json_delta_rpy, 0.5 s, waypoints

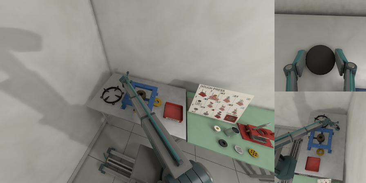R 818 581 30, 70 7 -71, 9 -100 0, 56. Base. Camera 28 195 837, 62 21 -76, 33 -95 0

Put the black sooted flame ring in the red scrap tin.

{"arm": {"position": {"x": -0.5, "y": -0.3, "z": 2.1}, "rotation": {"roll": -0.1, "pitch": 0.0, "yaw": 0.0}, "grip": 0.81}}
